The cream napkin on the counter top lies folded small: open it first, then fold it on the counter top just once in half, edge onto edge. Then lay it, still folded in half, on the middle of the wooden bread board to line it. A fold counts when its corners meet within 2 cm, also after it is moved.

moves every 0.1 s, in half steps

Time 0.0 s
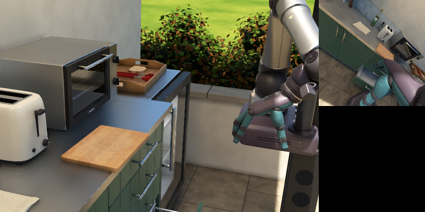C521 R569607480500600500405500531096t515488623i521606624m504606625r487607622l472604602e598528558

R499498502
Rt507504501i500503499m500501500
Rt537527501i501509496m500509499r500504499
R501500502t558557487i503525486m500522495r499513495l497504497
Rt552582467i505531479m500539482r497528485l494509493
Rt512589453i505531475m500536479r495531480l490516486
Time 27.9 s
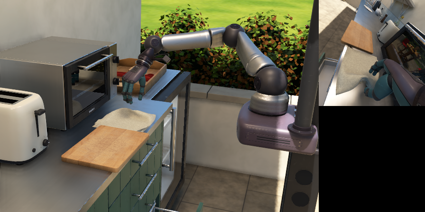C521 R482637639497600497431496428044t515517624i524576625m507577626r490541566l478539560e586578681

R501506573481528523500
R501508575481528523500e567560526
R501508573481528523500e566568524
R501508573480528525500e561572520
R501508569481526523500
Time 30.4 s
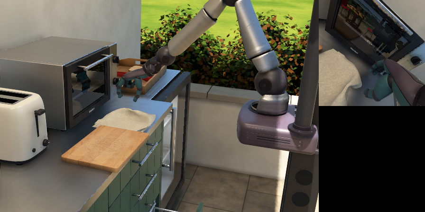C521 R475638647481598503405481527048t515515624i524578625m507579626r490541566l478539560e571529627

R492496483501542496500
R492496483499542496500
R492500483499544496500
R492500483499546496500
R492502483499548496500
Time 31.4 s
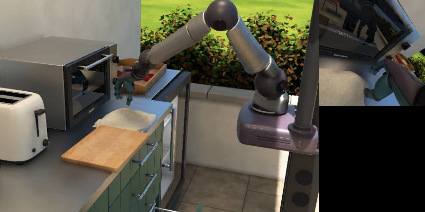C521 R471638640492599508441488580048t515515624i524578625m507579626r490541566l478539560e553541571

R492502483499550496500
R494502486499540496500
hold
hold
hold
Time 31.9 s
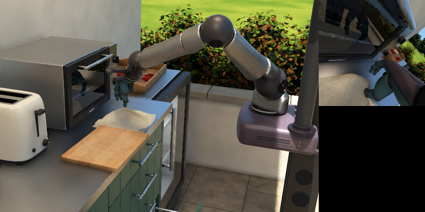C521 R470639637496599509459490590048t515515624i524578625m507579626r490541566l478539560e549552560

R504498501
hold
R502502501
R499516498496500499500
R495534496492500498500
R495544494490500497500
R495548494490500497500
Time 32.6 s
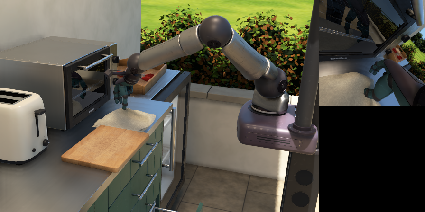C521 R469643637497600506459493591048t515515624i524578625m507579626r490541566l478539560e547553561

R499542496
R501534498496500499500
hold
R502508501
hold
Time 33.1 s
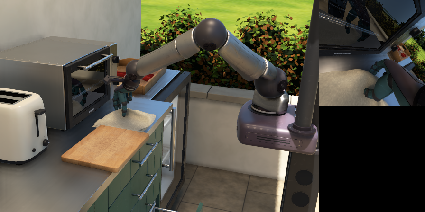C521 R469649636498600503459496591048t515515624i524578625m507579626r490541566l478539560e545555562

R502500501
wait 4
R503498503
hold
hold
hold
Rt500502500i500499500m500498500
Rt500506500i500495500m500494500
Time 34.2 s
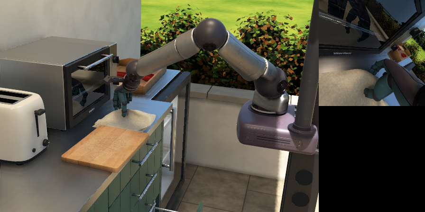C521 R469650636498600503459496591047t515516624i524578625m507578626r490541566l478539560e544555563

R501498502
Rt500505500i500495500m500494500
Rt500504500i500495500m500494500
Rt500504500i500495500m500494500
R504498501t500504500i500495500m500494500
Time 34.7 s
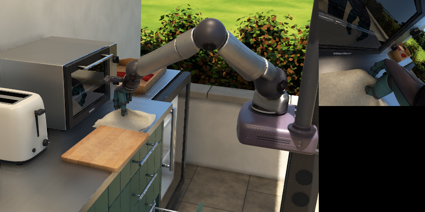C521 R468650636498600503459496591032t515523624i524570625m507569626r490541566l478539560e544555563

Rt500504500i500495500m500494500
Rt500504500i500495500m500494500
Rt500504500i500495500m500494500
R502498501t500505500i500495500m500494500
Rt500505500i500495500m500494500
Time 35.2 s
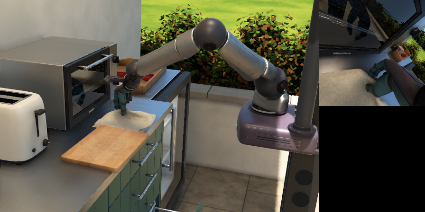C521 R469649636498600503459496591017t515529625i524562625m507559626r490541566l478539560e544555563

Rt500505500i500495500m500494499
Rt500505500i500495500m500494499
Rt500505500i500495500m500494500
Rt500506500i500495500m500495500
Rt500506500i500494500m500495500
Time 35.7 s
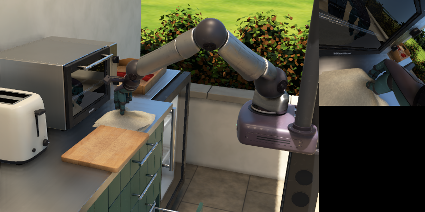C521 R469649636498600503459496591005t515534625i524556626m507552626r490541566l478539560e544555563

Rt500507499i499494499m500494499
Rt500508499i499493499
Rt500504499i499493499
Rt500509498i499496499m499495498
Rt501515496i498494498m498492497r500500498l501500498
Rt501519494i498494497m498491495r500500497
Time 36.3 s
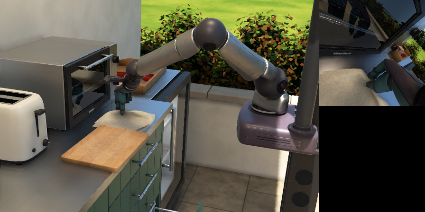C521 R469649636498600503459496591001t515535626i524552626m507550627r490541565l479539559e544555563

Rt501519494l501500497
Ri498493497r500500497
Rr500500497l501500498
Rl501500498
R502496501r500500497l500500498
Rl500500498
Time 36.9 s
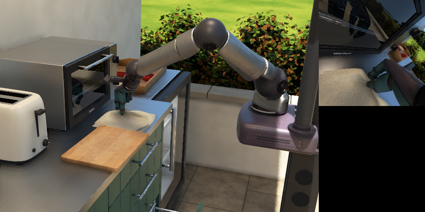C521 R469649636498600503459496591001t515535626i525551626m507550627r490540560l479540555e544555563

Rr500501497l500500498
Rr500501497l500501498
Rl500501498
R503498503r500501498
Rl500501499
Rr500501499
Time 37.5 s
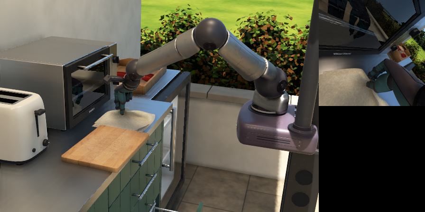C521 R469649636498600503459496591001t515535626i525551626m507550627r490542556l478541552e545555563

Rr499502499l500501499
R502498501
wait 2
R502484501511500505500
R504470499522500511500
R505458497531500513500
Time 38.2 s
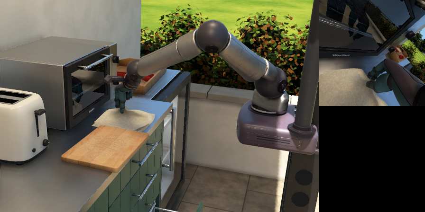C521 R468647636496600508459491591001t515535626i525551626m507550627r489543555l478542551e546556559

R505454497533500516500
R502454499535500516500
R502456501533500516500
R502468499524500511500
R502480499
